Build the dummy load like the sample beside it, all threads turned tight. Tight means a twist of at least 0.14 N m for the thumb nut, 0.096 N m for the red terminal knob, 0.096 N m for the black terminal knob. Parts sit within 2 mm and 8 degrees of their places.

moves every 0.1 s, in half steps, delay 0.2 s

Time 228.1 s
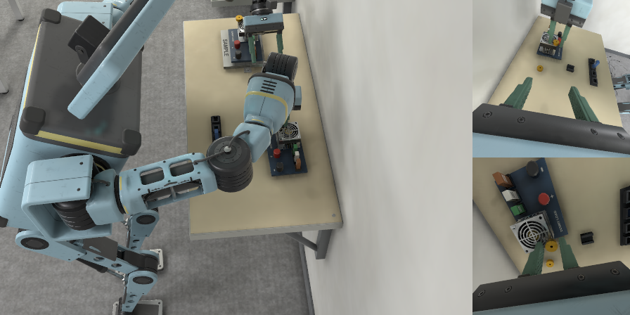C555 R519800493500600500400500500029e487746422 L513787540511558419401500487068e433756604

R500500500500398500500
R500500500500398500500
R500500500500398500500
R500500500500396500500
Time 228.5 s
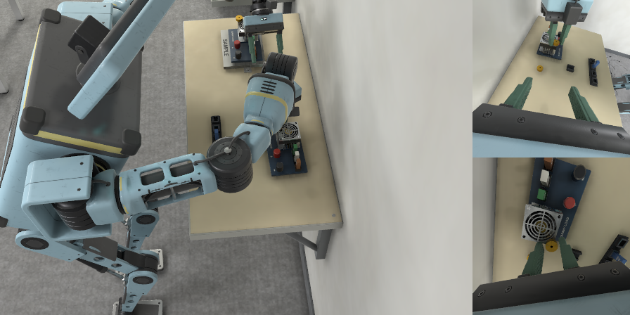C555 R519800493501600500423500436029e487747422 L513787540511558419401500487068e433756604

R500500500500396500500
R500500500500398500500
R499500498498398501500
R499500498498396501500
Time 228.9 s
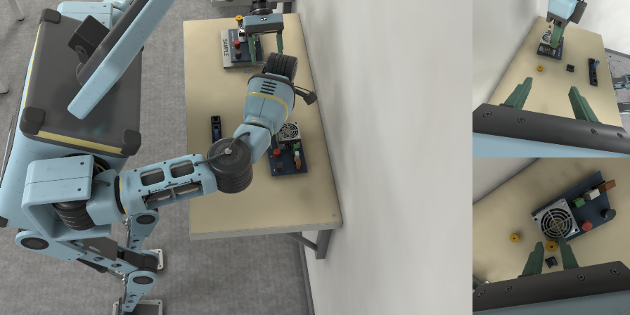C555 R519800493501600500491500400029e487747422 L513787540511558419401500487068e433756604

R500500500500396500500
R501500502500398500500
R500500500500398500500
R500500500500396500500
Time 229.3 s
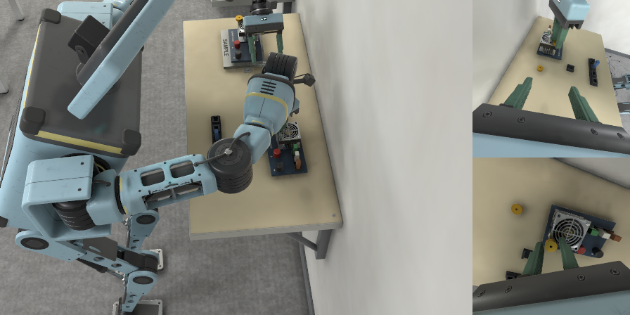C555 R519800492501600500564499423029e487748422 L513787540511558419401500487068e433756604

R500500500500396500500
R500500500500396500500
R500500500498398501500
R500502500498398501500
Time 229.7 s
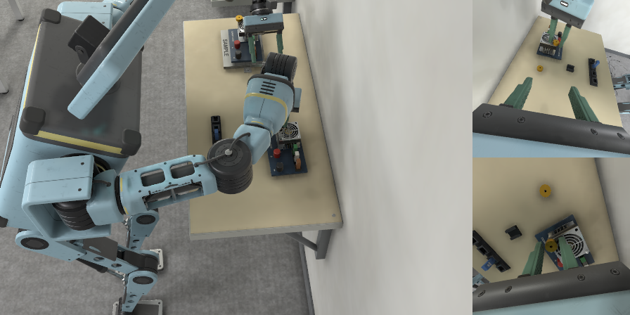C555 R519800493501600500600499491029e488748422 L513787540511558419401500487068e433756604

R500502500500396500500
R500500500500396500500
R500500500498398501500
R500500500498398501500
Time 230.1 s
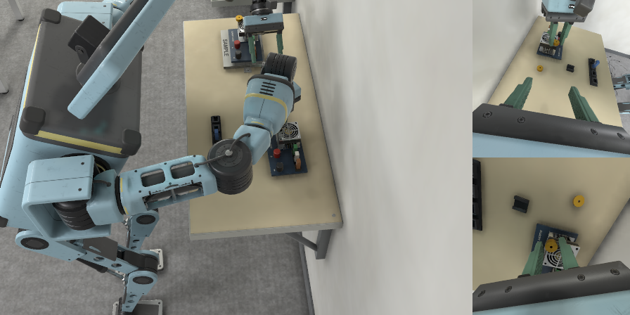C555 R519800492501600500576499564029e488748422 L513787540511558419401500487068e433756604

R500500500500396500500
R500500500500420500500
R500500500498462501500
hold
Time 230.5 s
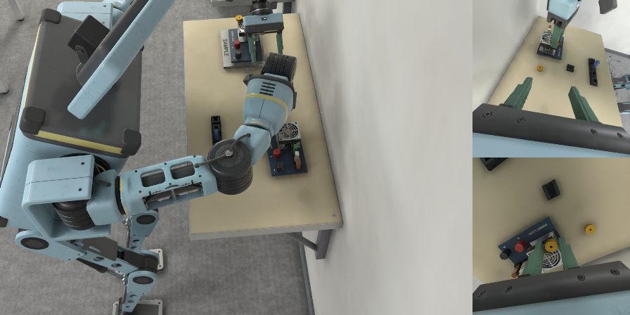C555 R519800492501600500511500599029e488748421 L513787540511558419401500487068e433756604

R500500500500500500500
R500500500500500500471
hold
hold
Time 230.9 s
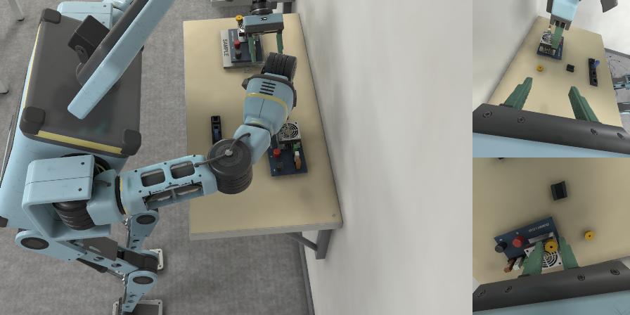C555 R519800492501600499501501600029e488748422 L513787540511558419401500487068e433756604

hold
R500500500500526500500
R500502500502568499500
R500502500502596499500
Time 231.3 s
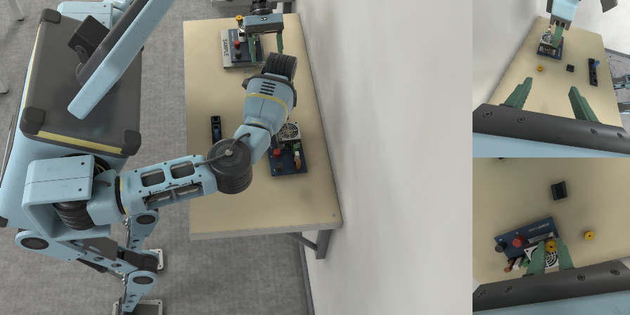C555 R519800492501600499504501600020e487748422 L513787540511558419401500487068e433756604

R500504500502604499500e501494502
R500504500502606499500
R500504500502606499500
R500506500500606500500
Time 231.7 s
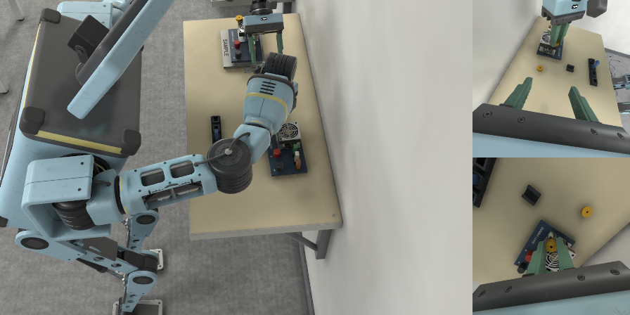C555 R519800492501600500575499566020e487747422 L513787540511558419401500487068e433755604

R500506500500606500500
R500506500502606499500
R500506500502606499500
R500506500500606500500
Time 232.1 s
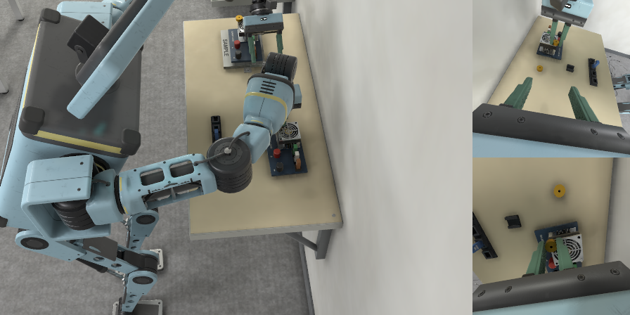C555 R519800493501600499600499501020e487747422 L513787540511558419401500487068e433755604

R500506500500608500500
R500506500500606500500
R500506500500606500500
R500506500502606499500
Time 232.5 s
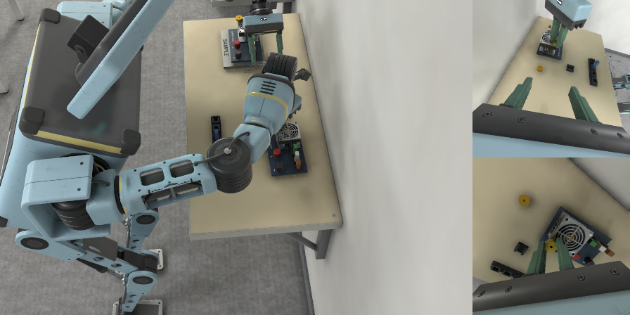C555 R519800493500600500570499428020e487747422 L513787540511558419401500487068e433755604

R500506500502606499500
R500506500500606500500
R500506500500606500500
R500506500500606500500
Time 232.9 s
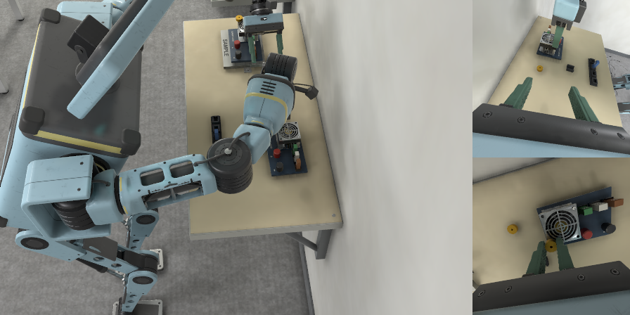C555 R519800493501600500497500400020e487747422 L513787540511558419401500487068e433755604

R500506500500606500500
R500506500500582500500
R500506500500540500500
R500506500500512500500
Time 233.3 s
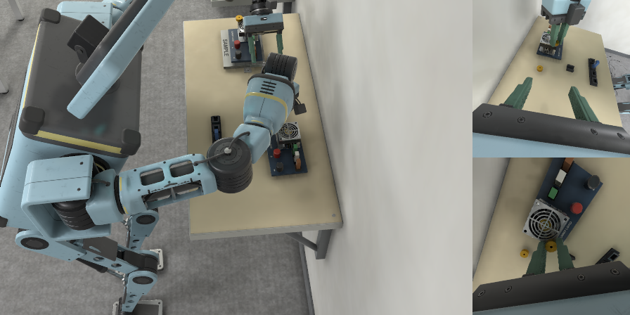C555 R519800493501600500427500431020e487747422 L513787540511558419401500487068e433755604

hold
hold
R502506499500514500500
R500506500500524500500
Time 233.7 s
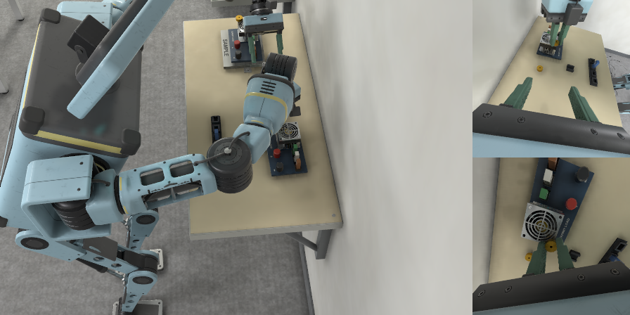C555 R519800493501600500421501439020e487747422 L513787540511558419401500487068e433755604

R500506500500518500500
hold
hold
R502502499500500500510
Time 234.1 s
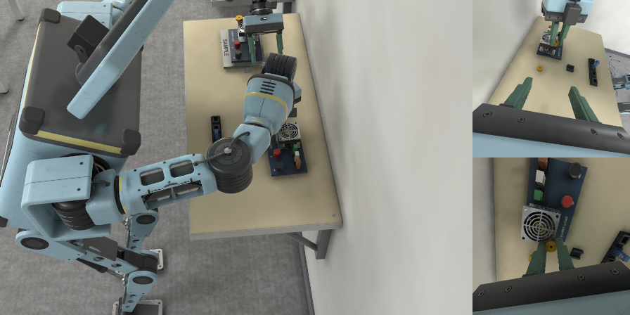C555 R519800493501600500414501449020e487747422 L513787540511558419401500487068e433755604

R502500499500500500509
hold
R500498500
hold
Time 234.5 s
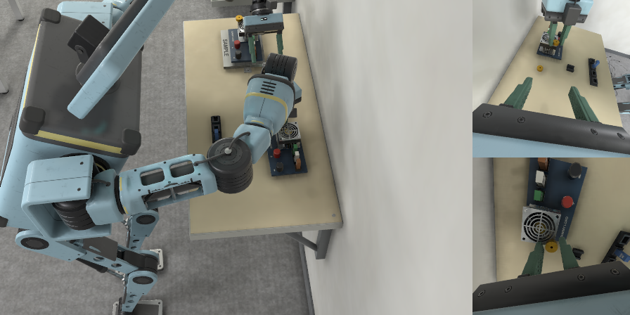C555 R519800492501600500414501449029e487747421 L513787540511558419401500487068e433755604

hold
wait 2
R500488500 L504506491503500501476
R499474498 L509510483510498501500
R495462487 L510512481517496502500
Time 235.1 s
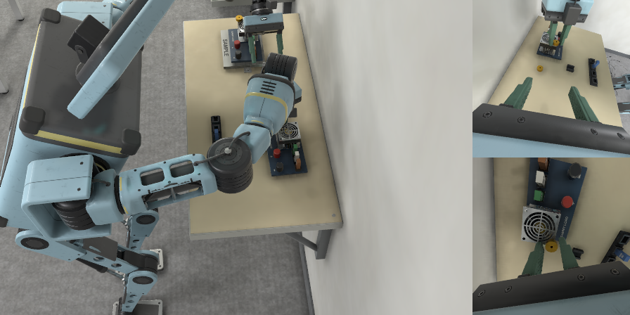C555 R519800492501600500414501449029e487747421 L513787540511558419401500487068e433755604

R490456471 L509514483523494503500
R484452452 L510518481528494505500
R479452434 L512520477533492506500
R477454423e503468420 L513520479536492507500
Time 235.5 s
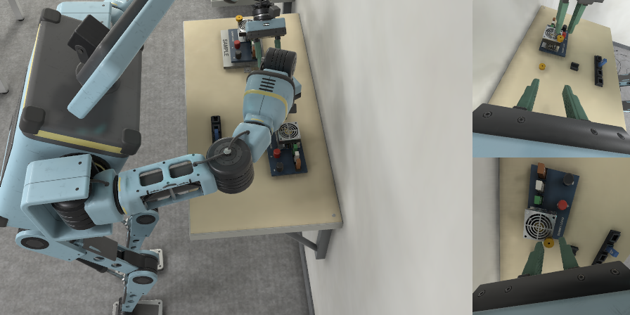C555 R518792489501600500414501449029e488743418 L515790536512567427401500484044e436754602

R475456420 L513518479536492507500
R471460417 L511518480536490507500
R471462417 L510518478534492508500
R474466418 L510518478534492508500
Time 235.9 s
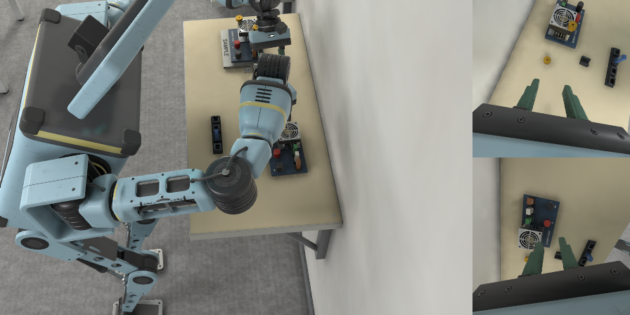C555 R512781471502600500414502449029e488735395 L518795531512586450403500478044e446748596

R476472422 L511518480535492510500
R478480432 L511516480535492510500e549470449
R482486444 L510514481533492509500
R485492458 L509510483528492509500
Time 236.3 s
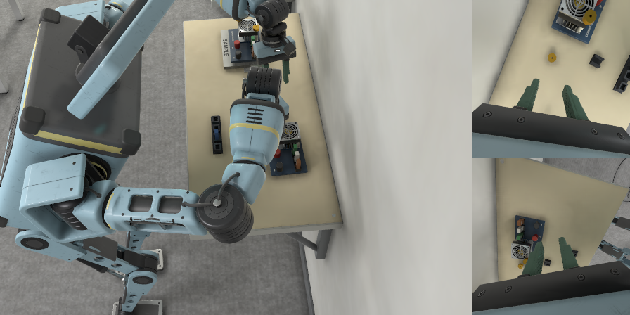C555 R507775456501600500414502449029e485734382 L520798527508596472404500472044e454744589

R490496471 L506510487526494508500
R497498486 L505508488519496505500
L504504491511496503500
L501502497505498501500
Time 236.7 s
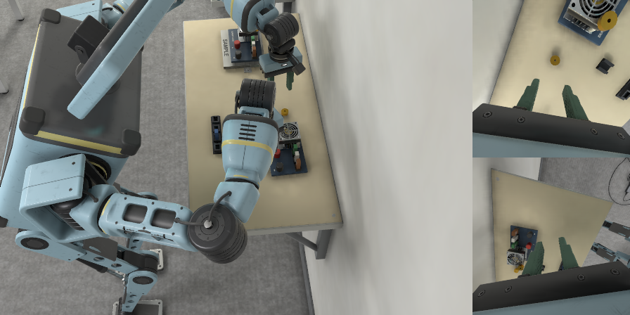C555 R503772446501600500414501449029e482733373 L522801523503600495406501467044e464740577

L500500500
hold
hold
L503514489500500500497
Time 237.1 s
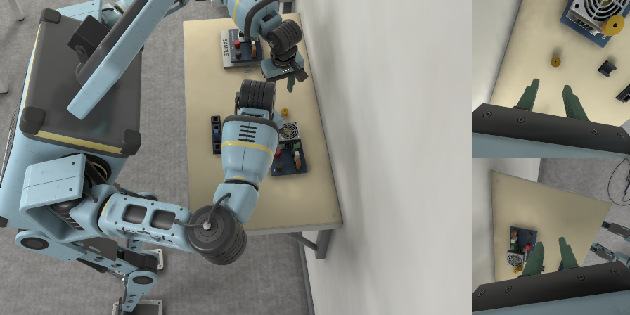C555 R503772445501600500414501449029e482733372 L523801522501600501406501465044e466739574

L505526481500500500497
L508534477
L508538474
L508538474
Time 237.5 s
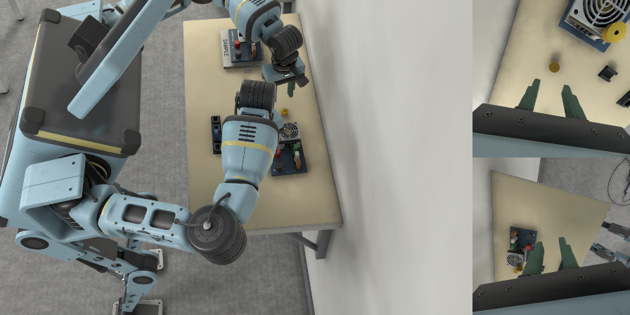C555 R503772445501600500414501449029e482733373 L524805519501600501406501466041e467740573

L508534477
L505526485
L502518492
hold
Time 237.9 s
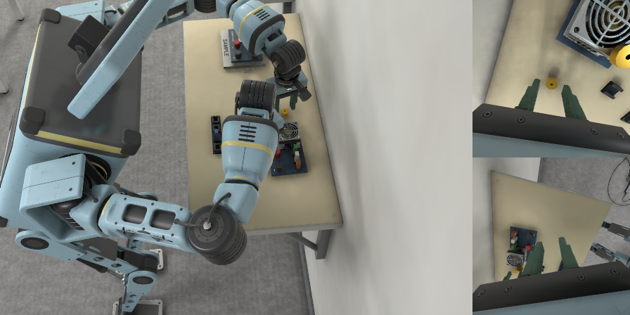C555 R504772445501600500414501449029e482733373 L525813514501600501406501466041e470745568

L500502500
L500500500500500500460
hold
hold
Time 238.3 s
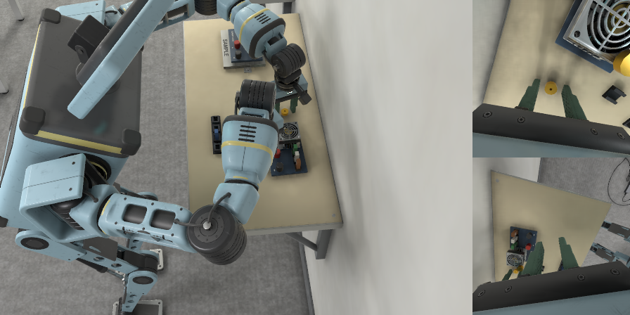C555 R503772445501600500414501449029e482733373 L525814513501600501406502466041e471746567

hold
hold
hold
L500486500
L502472499
